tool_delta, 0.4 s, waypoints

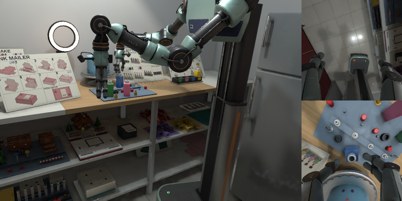R -206 326 1614, 0 100 0, -35 0 -94, 56, tips 0 -37 145, 12 36 146, -12 35 146. L -177 246 835, 0 100 0, -23 0 97, 126, tips 0 75 145, 12 -74 147, -12 -74 147. Base. Camera 466, 2 32 95, 100 -6 0

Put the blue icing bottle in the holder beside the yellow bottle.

R500500551501499501501t500500500i500500500m500500500 L500500500 B500500500
